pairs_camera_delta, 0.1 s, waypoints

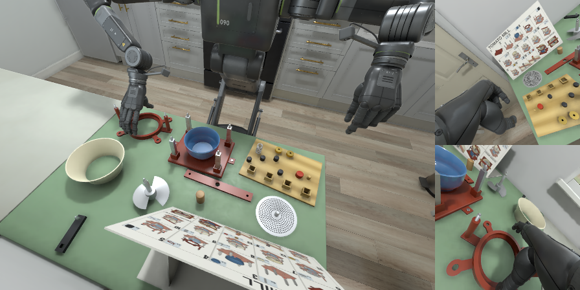R -289 -96 759, -3 65 76, -20 74 -64, 96, tips 15 -32 111, 21 125 111, 4 126 112, -12 127 108, -29 120 90. L 335 -55 490, -3 65 76, 33 -71 62, 17, tips 15 -24 124, 15 -70 126, 7 -43 74, -10 -40 66, -22 -39 60. Base. Camera 562, 3 -65 -76

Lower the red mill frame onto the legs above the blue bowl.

R: position x=+0 y=+3 z=+3 rotation rx=+0.0 ry=+0.1 rz=+0.1 thumb thumb_x=+0 thumb_y=-1 thumb_z=-1 index index_x=+0 index_y=+1 index_z=-1 middle middle_x=+0 middle_y=+1 middle_z=-1 ring ring_x=+0 ring_y=+1 ring_z=-1 little little_x=-1 little_y=+3 little_z=-4 | L: position x=+0 y=+0 z=+0 rotation rx=+0.0 ry=-0.3 rz=-0.5 grip=+1 thumb thumb_x=+0 thumb_y=+2 thumb_z=+0 index index_x=+0 index_y=+0 index_z=+0 middle middle_x=+0 middle_y=+1 middle_z=+0 little little_x=+0 little_y=+0 little_z=+0 | base forward=+0 left=+0 turn_left=+0.0
